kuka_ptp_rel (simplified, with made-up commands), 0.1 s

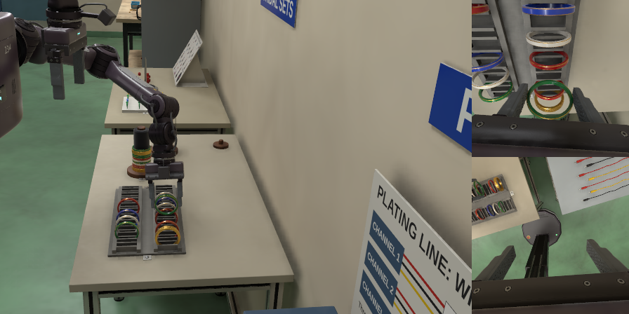R joints -16 146 60 118 -80 60 163, 348 -141 548, 0 0 -100, 0 -100 0, 110. L joints 57 55 -80 92 -58 -7 36, 484 216 101, 11 -30 -95, 99 13 7, 68. Torso joints 922. Base. Camera 737 -1193 858, -4 92 -39, 100 6 5

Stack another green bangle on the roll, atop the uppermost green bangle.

R: PTP_REL {A1 0.03, A2 0.05, A3 -0.01, A4 -0.07, A5 -0.04, A6 0.05, A7 -0.06}
L: PTP_REL {A1 2.52, A2 2.16, A3 -1.42, A4 3.26, A5 -1.78, A6 -1.94, A7 -0.66}
L: GRIP(60.1)
